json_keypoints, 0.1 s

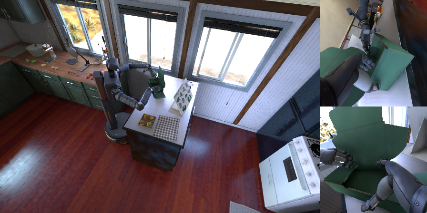R 566 -36 71, 4 77 -64, 99 4 12, 96, tips 16 -24 116, 21 118 117, 5 119 118, -9 122 112, -28 118 92. L 617 140 70, 50 -29 -82, 15 96 -25, 55, tips 12 -14 124, 21 -85 126, 4 -83 125, -12 -82 122, -28 -83 109. Base. Camera 194 -1512 1327, 20 65 -73, 97 -25 4
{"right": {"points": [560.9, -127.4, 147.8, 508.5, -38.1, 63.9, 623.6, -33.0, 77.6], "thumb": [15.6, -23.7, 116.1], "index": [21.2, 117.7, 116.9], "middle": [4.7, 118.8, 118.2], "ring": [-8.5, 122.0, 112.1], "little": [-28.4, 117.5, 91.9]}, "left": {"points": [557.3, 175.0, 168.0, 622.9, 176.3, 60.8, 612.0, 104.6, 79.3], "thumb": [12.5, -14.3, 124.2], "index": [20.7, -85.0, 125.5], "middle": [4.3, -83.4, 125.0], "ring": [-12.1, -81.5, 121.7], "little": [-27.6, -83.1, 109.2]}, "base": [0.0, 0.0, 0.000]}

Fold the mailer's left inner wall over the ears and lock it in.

{"right": {"points": [564.9, -128.3, 141.3, 510.5, -38.4, 59.2, 625.9, -33.8, 69.8], "index": [21.1, 117.4, 117.7], "middle": [3.9, 117.8, 118.4], "ring": [-17.1, 117.5, 115.2], "little": [-27.7, 118.7, 91.0]}, "left": {"points": [551.3, 165.1, 156.1, 620.6, 174.4, 53.1, 613.7, 109.7, 63.8], "thumb": [15.4, -20.4, 124.2], "index": [20.8, -82.5, 125.6], "middle": [4.3, -81.4, 125.0], "ring": [-12.1, -79.0, 121.7], "little": [-27.6, -81.7, 109.2]}}
